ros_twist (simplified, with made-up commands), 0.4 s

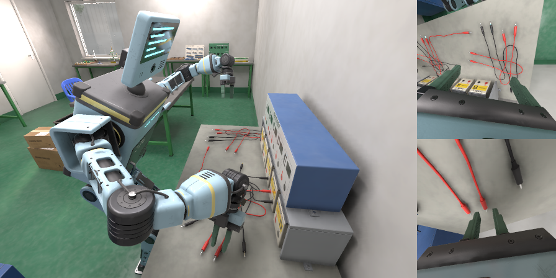R 498 -372 843, -18 -48 -86, 94 -35 0, 28. L 476 423 1069, 4 -34 -94, 38 88 -30, 110. Base. Camera 529 -728 1444, -13 85 -51, 99 14 -3

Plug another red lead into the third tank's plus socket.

right_twist: {linear: {x: -0.005, y: 0.002, z: -0.063}, angular: {x: -0.02, y: 0.00, z: 0.01}}
right_gripper: {position: 0.028}
left_twist: {linear: {x: 0.000, y: 0.000, z: 0.000}, angular: {x: 0.00, y: 0.00, z: 0.00}}
left_gripper: {position: 0.110}
cmd_vel: {linear: {x: 0.000, y: 0.000}, angular: {z: 0.000}}
